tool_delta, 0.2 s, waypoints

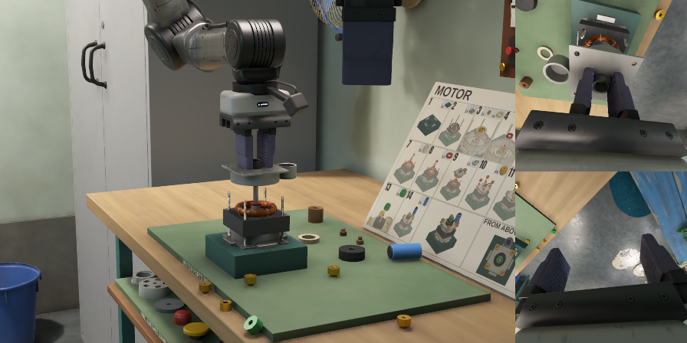R 93 58 708, 0 100 0, -10 0 -99, 94. L -4 242 1218, 0 100 0, -91 0 -42, 22. Base. Camera 418, 0 21 98, 100 0 0

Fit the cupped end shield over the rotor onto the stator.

R500500500 L501500502500500500491 B500500500
